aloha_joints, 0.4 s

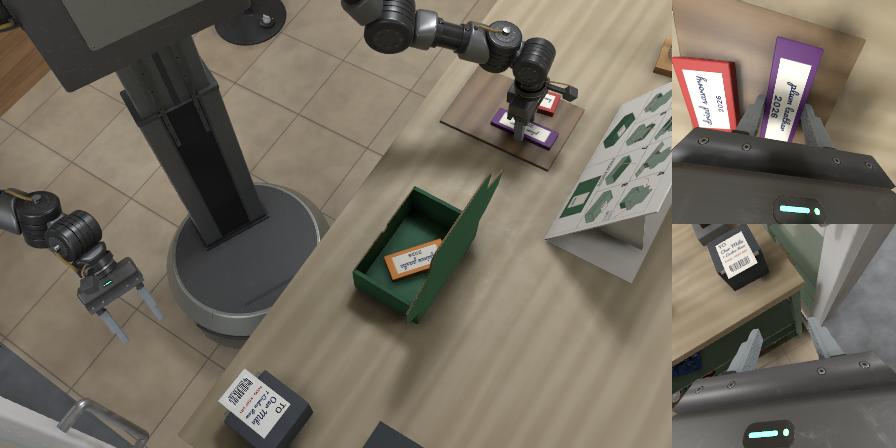R joints -12 39 -35 119 14 -50 34, 420 -280 136, 71 7 -70, 10 -99 0, 64. L joints 17 24 49 52 -19 -76 -9, 399 666 26, 8 4 -100, 44 -90 0, 49. Torso joints 945. Base. Camera 1010 -88 1265, -45 18 -88, 51 86 -8
[0.290, 0.417, 0.849, 0.908, -0.326, -1.318, -0.149, 0.45, -0.204, 0.688, -0.609, 2.081, 0.242, -0.876, 0.601, 0.58, 0.945, 0.000, 0.000, 0.000]

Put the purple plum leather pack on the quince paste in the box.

[0.265, 0.300, 0.897, 1.208, -0.348, -1.485, -0.085, 0.43, -0.204, 0.692, -0.608, 2.080, 0.238, -0.873, 0.608, 0.58, 0.945, 0.000, 0.000, 0.000]
